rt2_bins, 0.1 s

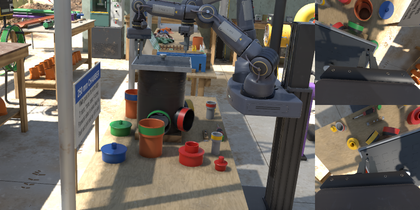R 408 -122 1111, 0 0 -100, 25 97 0, 9. L 643 110 1108, 0 0 -100, 96 27 0, 9. Base. Camera 467 1897 1420, 4 -95 -30, -100 -5 4

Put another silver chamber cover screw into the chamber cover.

0 128 128 128 128 128 128 255 128 128 128 128 128 128 255 128 128 128
